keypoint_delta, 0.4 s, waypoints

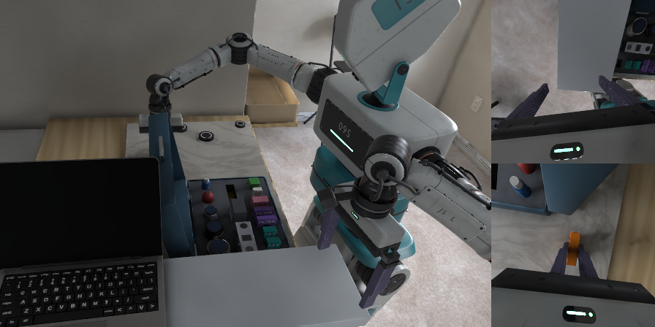R -186 830 1041, 5 97 -25, -98 0 -20, 23. L 245 602 485, 0 100 0, -41 0 91, 128. Base. Camera 1749, 6 61 79, 100 -10 0

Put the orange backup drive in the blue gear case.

R520473505477500495523499504 L500500500 B500500500
